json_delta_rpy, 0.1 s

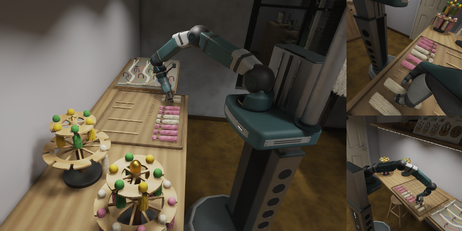R 289 -466 37, -43 -17 -89, 15 96 -25, 18, tips 15 24 125, 15 70 126, 6 43 74. Base. Camera 568 741 658, -20 -83 -51, -98 20 6

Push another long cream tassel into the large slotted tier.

{"arm": {"position": {"x": -1.7, "y": -0.3, "z": -3.2}, "rotation": {"roll": 0.0, "pitch": 0.0, "yaw": -0.3}, "grip": 0.18}}
